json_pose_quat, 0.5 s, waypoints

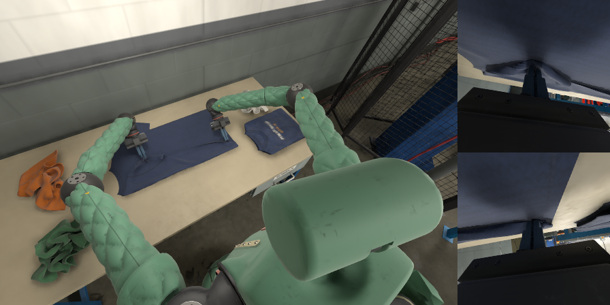R 747 -306 825, -74 0 -67, 0 -100 0, 2. L 861 161 829, -67 1 -74, -1 -100 -1, 3. Base. Camera 125 194 1828, 43 -37 -82, -55 -83 9
{"right": {"position": [0.747, -0.306, 0.825], "rotation": [0.002, -0.913, 0.002, 0.407], "gripper": 0.002}, "left": {"position": [0.861, 0.161, 0.829], "rotation": [0.003, -0.933, 0.002, 0.361], "gripper": 0.003}, "base": [0.000, 0.000, 0.000]}

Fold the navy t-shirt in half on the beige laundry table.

{"right": {"position": [0.743, -0.306, 0.829], "gripper": 0.000}, "left": {"position": [0.851, 0.162, 0.840], "rotation": [0.003, -0.933, 0.002, 0.360], "gripper": 0.000}}
